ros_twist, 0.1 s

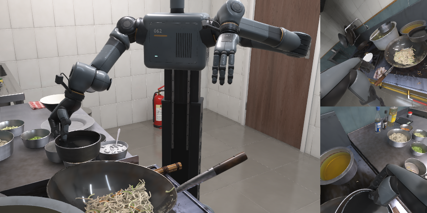R 692 -239 211, 57 31 -76, -18 -86 -48, 0, tips 15 34 123, 23 46 123, 6 51 126, -13 48 121. L 481 236 398, 0 0 -100, -100 0 0, 96, tips 17 13 122, 29 -106 123, 6 -107 125, -18 -107 121. Camera 1516 314 636, -91 -25 -32, -26 97 -1

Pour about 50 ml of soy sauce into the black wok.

right_twist: {linear: {x: -0.071, y: -0.218, z: -0.014}, angular: {x: 0.03, y: -0.02, z: -0.23}}
right_gripper: {position: 0.000}
right_thumb: {thumb_x: 0.000, thumb_y: 0.000, thumb_z: 0.000}
right_index: {index_x: 0.000, index_y: 0.000, index_z: 0.000}
right_middle: {middle_x: 0.000, middle_y: 0.000, middle_z: 0.000}
right_ring: {ring_x: 0.000, ring_y: 0.000, ring_z: 0.000}
left_twist: {linear: {x: 0.000, y: 0.000, z: 0.000}, angular: {x: 0.00, y: 0.00, z: 0.00}}
left_gripper: {position: 0.096}
left_thumb: {thumb_x: 0.000, thumb_y: 0.000, thumb_z: 0.000}
left_index: {index_x: 0.000, index_y: 0.000, index_z: 0.000}
left_middle: {middle_x: 0.000, middle_y: 0.000, middle_z: 0.000}
left_ring: {ring_x: 0.000, ring_y: 0.000, ring_z: 0.000}
